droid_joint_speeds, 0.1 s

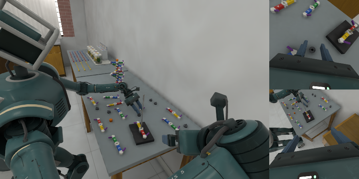R joints 95 80 -63 75 -53 99 -56, 436 -445 1133, 30 66 -69, 91 -41 0, 110. L joints 48 28 -45 79 -108 60 -32, 600 86 830, 36 -63 -69, -87 -50 1, 44. Torso joints 335. Base. Camera 170 -630 1429, 42 78 -46, 89 -45 4

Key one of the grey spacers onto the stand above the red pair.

[0.00, -0.01, 0.00, 0.00, 0.00, 0.00, 0.00, 0.00, -0.02, 0.01, 0.02, -0.18, 0.28, 0.05, -0.50, 0.60, 0.000, 0.000, 0.000, 0.00]
